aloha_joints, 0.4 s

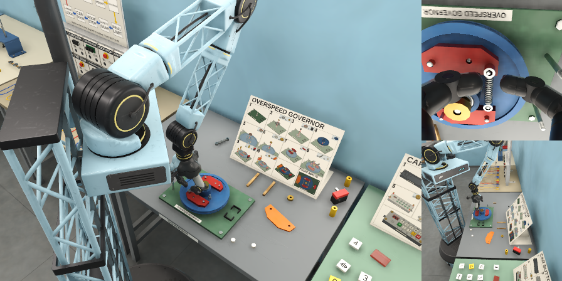R joints -38 73 6 141 13 -37 -99, 264 200 78, 6 1 -100, -62 78 -3, 18, tips 0 -22 158, 30 124 157, 0 19 160, -30 123 159. Torso joints 812. Base. Camera 132 -741 1151, 17 73 -66, 97 -22 0
[-0.666, 1.268, 0.111, 2.462, 0.233, -0.652, -1.734, 0.12, 0.000, -0.022, 0.158, 0.030, 0.124, 0.157, 0.000, 0.019, 0.160, -0.030, 0.123, 0.159, 0.812, 0.000, 0.000, 0.000]

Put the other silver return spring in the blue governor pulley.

[-0.730, 1.134, 0.134, 2.384, 0.395, -0.438, -1.736, 0.12, 0.000, -0.022, 0.158, 0.030, 0.124, 0.158, 0.000, 0.020, 0.160, -0.030, 0.125, 0.156, 0.812, 0.000, 0.000, 0.000]
